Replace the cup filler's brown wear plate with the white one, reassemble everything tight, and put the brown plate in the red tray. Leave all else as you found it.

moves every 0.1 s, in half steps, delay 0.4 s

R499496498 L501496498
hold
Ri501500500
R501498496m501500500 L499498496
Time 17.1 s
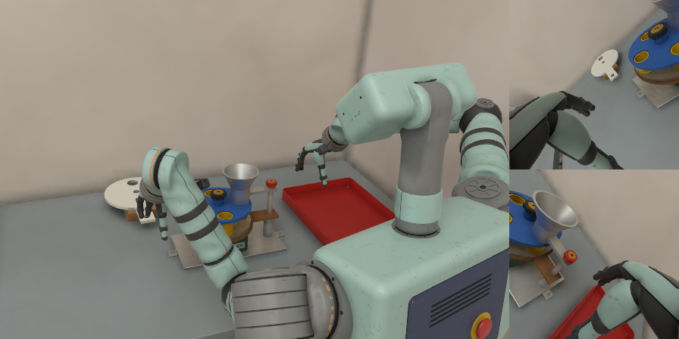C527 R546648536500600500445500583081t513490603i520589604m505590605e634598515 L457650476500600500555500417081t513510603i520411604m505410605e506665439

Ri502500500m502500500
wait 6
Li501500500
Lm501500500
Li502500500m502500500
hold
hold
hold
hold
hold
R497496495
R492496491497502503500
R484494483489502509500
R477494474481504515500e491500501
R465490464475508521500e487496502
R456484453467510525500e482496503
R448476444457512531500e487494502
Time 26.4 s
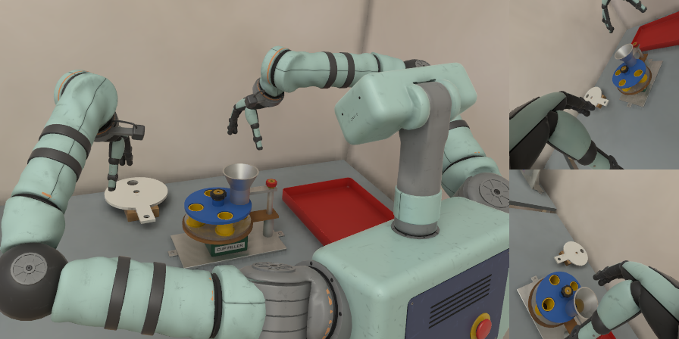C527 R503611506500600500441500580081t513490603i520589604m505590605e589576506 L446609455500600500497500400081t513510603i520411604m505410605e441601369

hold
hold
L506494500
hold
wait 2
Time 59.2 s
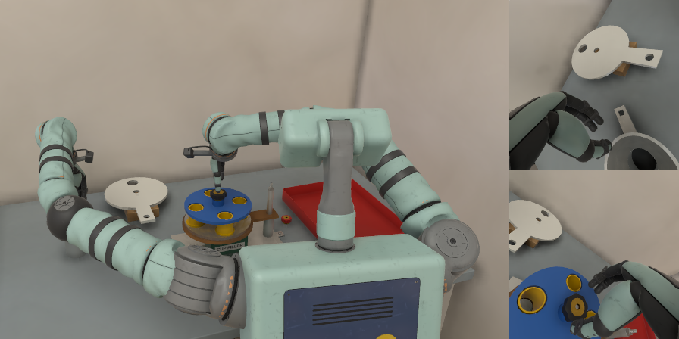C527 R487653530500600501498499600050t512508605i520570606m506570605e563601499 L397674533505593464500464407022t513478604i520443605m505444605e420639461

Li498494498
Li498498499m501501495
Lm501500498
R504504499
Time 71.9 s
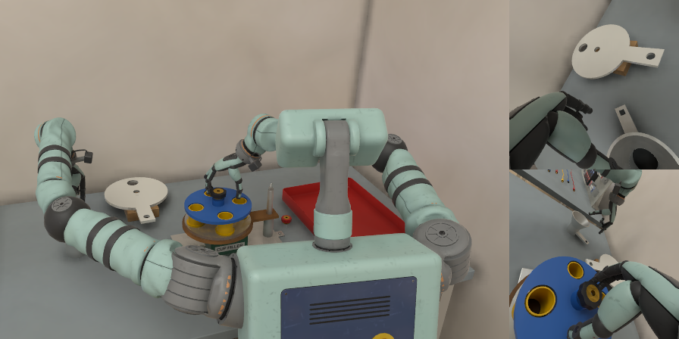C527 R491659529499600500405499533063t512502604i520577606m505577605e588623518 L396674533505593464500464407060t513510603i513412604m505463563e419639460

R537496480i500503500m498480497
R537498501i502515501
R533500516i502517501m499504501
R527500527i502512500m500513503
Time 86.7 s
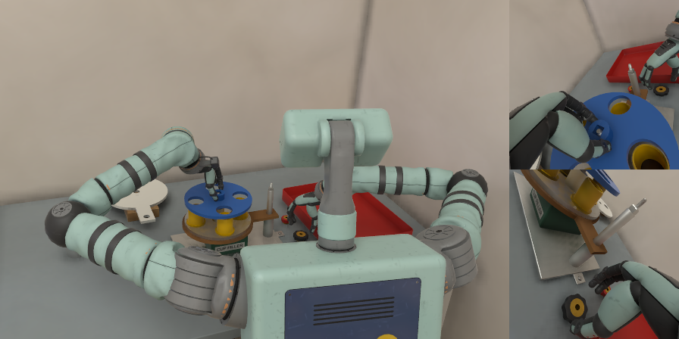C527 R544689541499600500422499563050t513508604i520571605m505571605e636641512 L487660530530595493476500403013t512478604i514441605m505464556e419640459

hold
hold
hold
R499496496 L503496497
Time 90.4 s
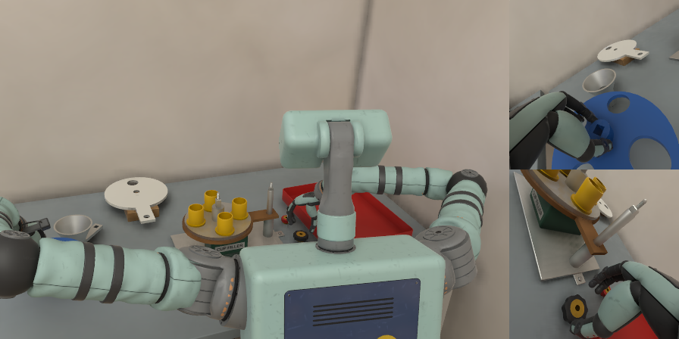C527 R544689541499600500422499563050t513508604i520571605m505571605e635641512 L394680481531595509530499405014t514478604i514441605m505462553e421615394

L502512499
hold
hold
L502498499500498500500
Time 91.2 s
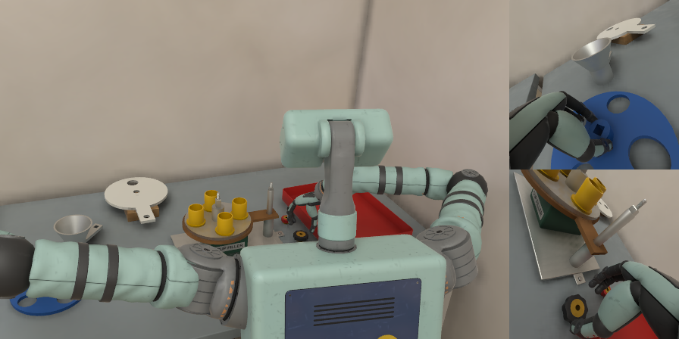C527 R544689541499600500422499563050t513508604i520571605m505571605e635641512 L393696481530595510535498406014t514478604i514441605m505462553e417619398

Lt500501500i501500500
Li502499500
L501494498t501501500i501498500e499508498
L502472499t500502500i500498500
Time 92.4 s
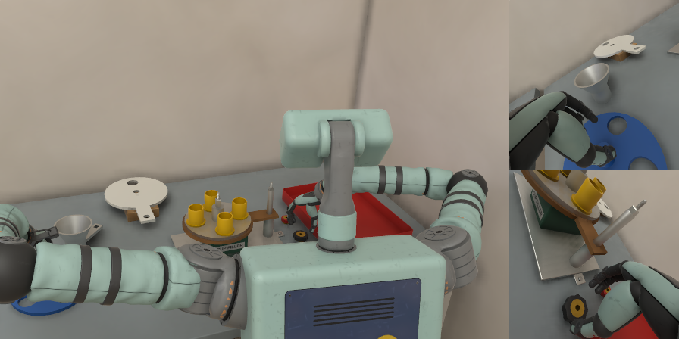C527 R544689541499600500422499563050t513508604i520571605m505571605e635641512 L399681484531595507528498404026t513488604i513434605m505464558e420618394

L589456544501522496500m500500501
L590460547501522496500
L592462547501522496500
L592464547502524499500
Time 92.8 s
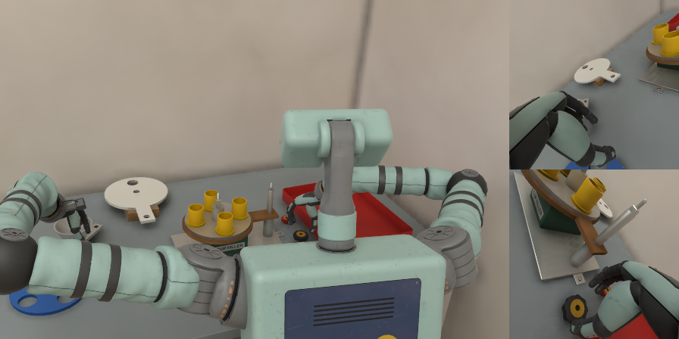C527 R544689541500600500422499563050t513508604i520571605m505571605e635641512 L416669493533594502511498401025t513487604i513435605m505464562e419617397

L592466547502524499500
L592468547501522496500
L592470547501522496500
L594474548501522498500e499506592
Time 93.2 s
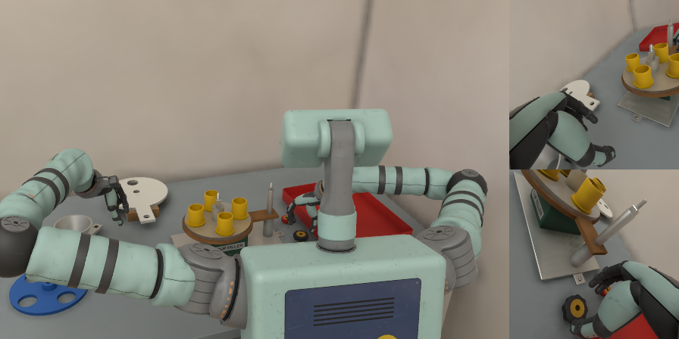C527 R544689541500600500422499563050t513508604i520571605m505571605e635641512 L436661503534594496494498400025t513487604i513435605m505464562e416617407

L596476548501522498500
L596478548503522497500
L595482546503522497500
L591490545501522498500
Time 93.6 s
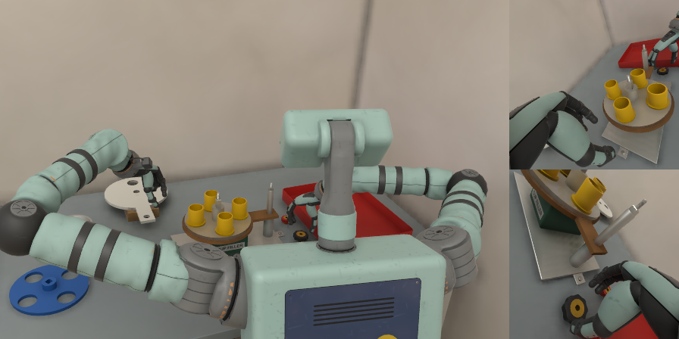C527 R544689541500600500422499563050t513508604i520571605m505571605e635641512 L456655514535593490476499403025t513487604i513435605m505464562e413619423

L583500542501520498500
L556516528502512499500
L526528510502506499500
L508520500
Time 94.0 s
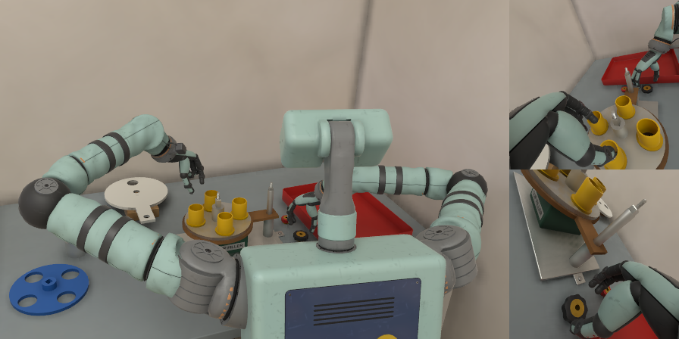C527 R544689541500600500422499563050t513508604i520571605m505571605e635641512 L479651526533593484458499409025t513487604i513435605m505464562e417620449

L501506498
hold
hold
L501516498
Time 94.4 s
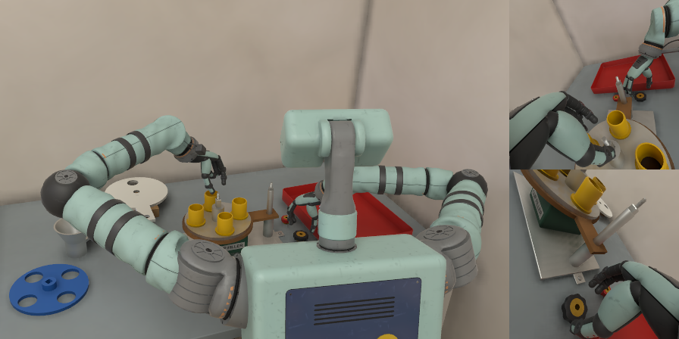C527 R544689541499600500422499563050t513508604i520571605m505571605e635641512 L487656530533593482452500412025t513487604i513435605m505464562e420623456

L501534498e499510504
L501542498e500514506
L501544498e500514506
L501542498e500520508
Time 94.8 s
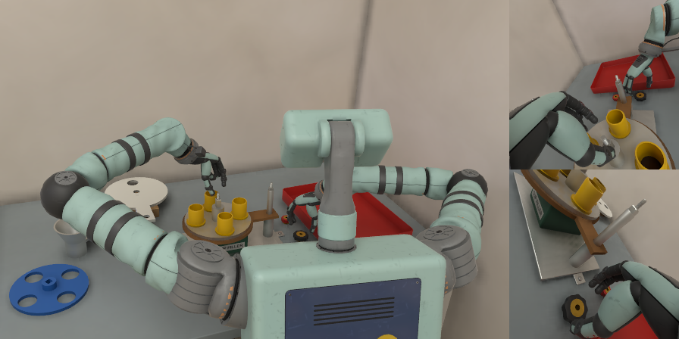C527 R544689541499600500422499563050t513508604i520571605m505571605e635641512 L487658530533593482452500412025t513487604i513435605m505464562e420624456

L501536496e501516509
L501528498e500514506
L501514498
hold
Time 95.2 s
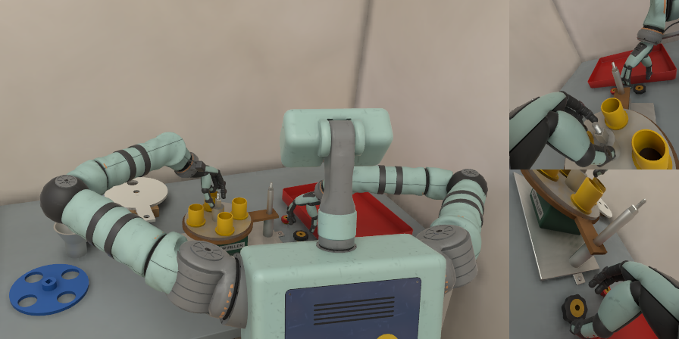C527 R544689541499600500422499563050t513508604i520571605m505571605e635641512 L487666530533593482452500412025t513487604i513435605m505464562e419626457

hold
Lt500498500i500502500
Lt500495500i500505500
hold
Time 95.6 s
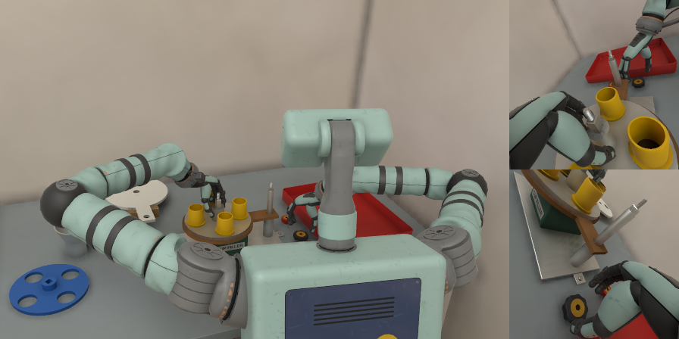C527 R544689541499600500422499563050t513508604i520571605m505571605e635641512 L487673530533593482452500412025t513487604i513435605m505464562e419628457

Lt500496500i500504500
Lt500497500i500499500
Lt500497500i500499500
Lt500496500
Lt500501500
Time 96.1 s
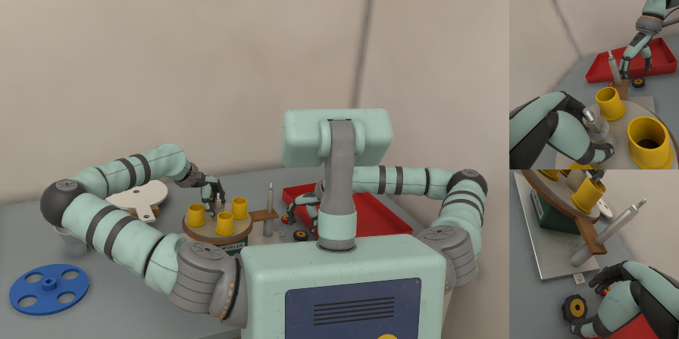C527 R544689541499600500422499563050t513508604i520571605m505571605e635641512 L487672530533593482452500412019t513482604i513439605m505464562e419628457

Lt501485496i501516496m500500499
Lt503470488i504531488m500500497
Lt505460479i506540479
L501494498i506538480m500500497
L502492499t506460479i506539479m500500497
L502488499
L502484499m500500497
L501472498500500500500
L501460498
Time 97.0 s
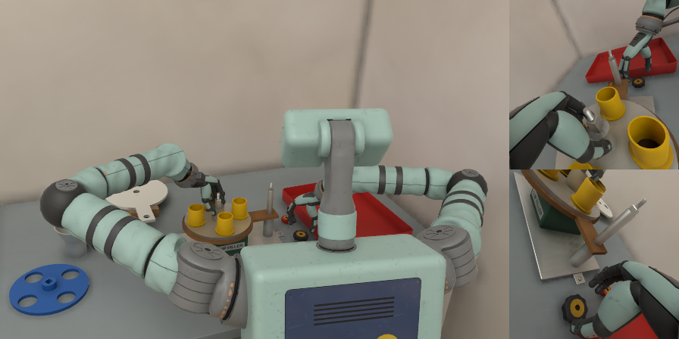C527 R544689541499600500422499563050t513508604i520571605m505571605e635641512 L487672530533593482452500412013t512478604i514441605m505464559e419628457

L501448498m500500498
L501436498
L501432498
L501434498m500499499
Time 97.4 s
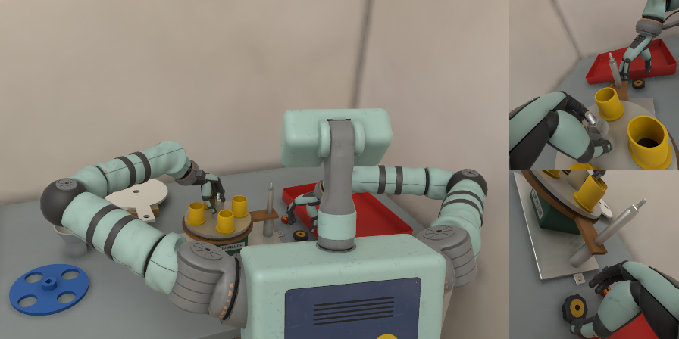C527 R544689541499600500422499563050t513508604i520571605m505571605e635641512 L487670530533593482452500412013t512478604i513441605m505464556e419627457

L501440498
L501450498
L502470499
L503486497
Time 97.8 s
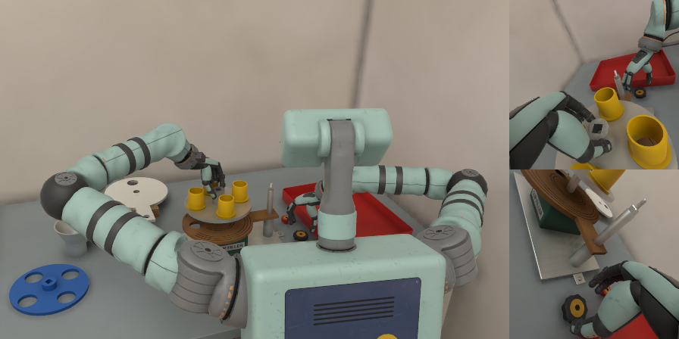C527 R544689541499600500422499563050t513508604i520571605m505571605e635641512 L487658530533593482452500412013t512478604i512441605m505464554e420623456

hold
hold
L486476490500496500500
L467462479500490500500
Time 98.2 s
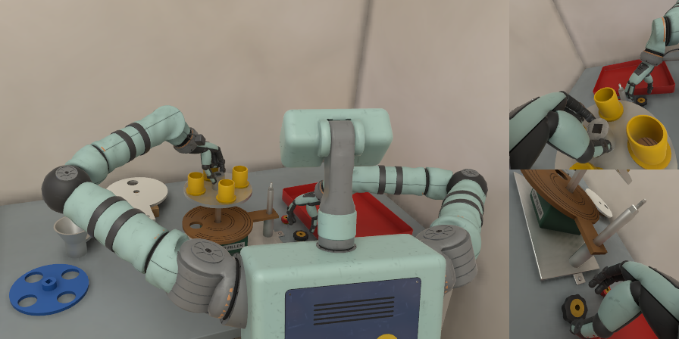C527 R544689541499600500422499563050t513508604i520571605m505571605e635641512 L487649530533593482452500412013t512478604i512441605m505463553e421620457

L440472463500486500500
L419490450500482500500
L408510447500480500500
L410524447500482500500
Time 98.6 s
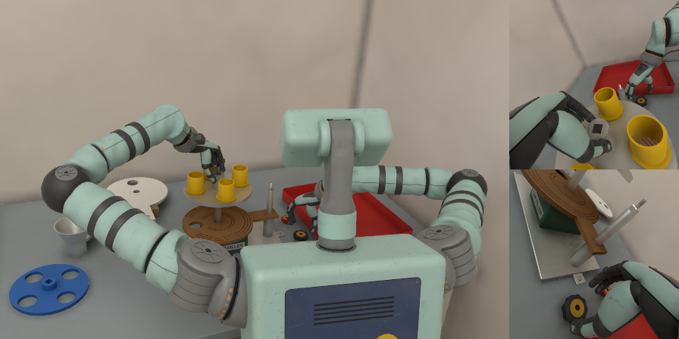C527 R544690541499600500422499563050t513508604i520571605m505571605e635641512 L486648530533593482453500412013t512478604i512441605m505463553e420620455

L415536449500482500500
L418544452500482500500
L424554456499482502500
L429562457498480501500
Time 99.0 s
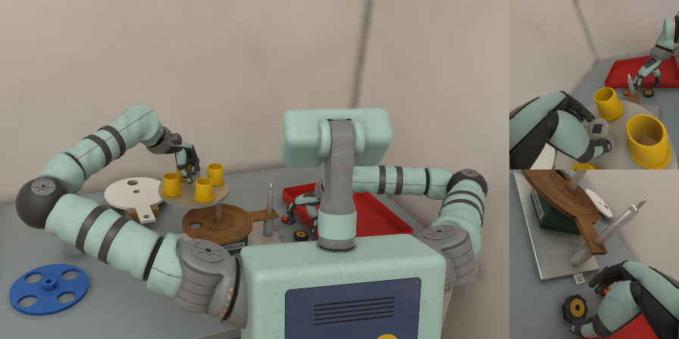C527 R544689541499600500422499563050t513508604i520571605m505571605e635641512 L470646521536593487465500406013t512478604i512441605m505463553e415619439

L438572462498480499500
L447578467500482500500
L460586473499482502500
L472588481499482502500
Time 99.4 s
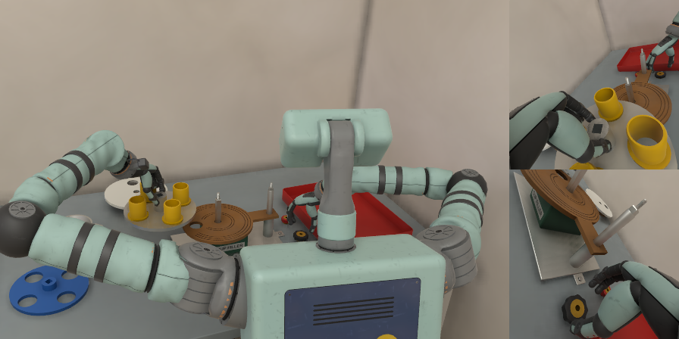C527 R544689541499600500422499563050t513508604i520571605m505571605e635641512 L451657511537592493479501402013t512478604i512441605m505463553e413619419

L485572487500486500500
L496552493500490500500
L501536496
L502524499
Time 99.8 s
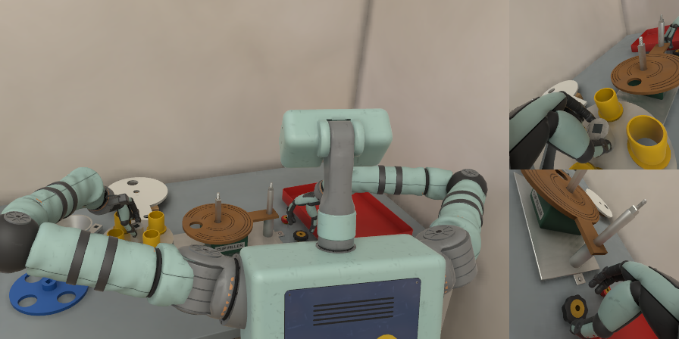C527 R544689541499600500422499563050t513508604i520571605m505571605e635641512 L439676504539592498493500400013t512478604i512441605m505463553e414618410

L501510498
hold
hold
hold
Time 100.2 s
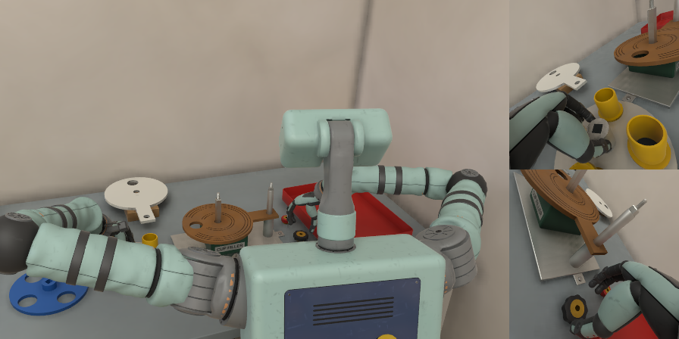C527 R544689541499600500422499563050t513508604i520571605m505571605e635641512 L437690503539592501501500400013t512478604i512441605m505463553e414620412

L502498499t502478492i503522493
R502494499 Lt499500500i500501500
R501474498500506500500 Lt500501500i500499500
R501450498500510500500 L502494499t500501500i500499500
R497426497500514500500 L502472499t500501500i500498500
